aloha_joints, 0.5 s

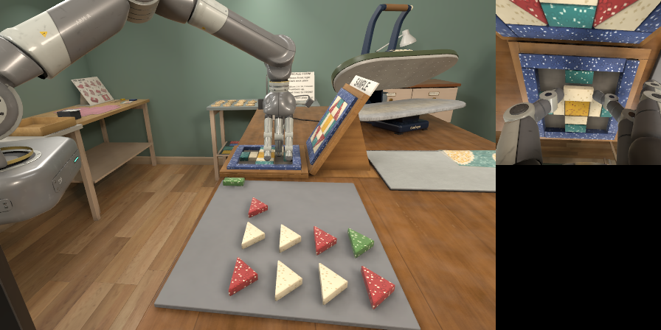R joints -33 54 -28 68 4 75 98, 715 211 58, 0 0 -100, -42 -91 0, 52, tips 0 -39 176, 30 116 164, 0 36 178, -30 116 165. Torso joints 791. Base. Camera 365 -609 340, 26 89 -36, 95 -30 -4
[-0.580, 0.936, -0.485, 1.195, 0.071, 1.301, 1.716, 0.34, 0.000, -0.039, 0.176, 0.030, 0.116, 0.164, 0.000, 0.036, 0.178, -0.030, 0.116, 0.165, 0.791, 0.000, 0.000, 0.000]

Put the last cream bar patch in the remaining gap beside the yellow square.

[-0.577, 0.951, -0.480, 1.201, 0.085, 1.277, 1.721, 0.24, 0.000, -0.036, 0.175, 0.030, 0.119, 0.162, 0.000, 0.032, 0.177, -0.030, 0.118, 0.163, 0.791, 0.000, 0.000, 0.000]
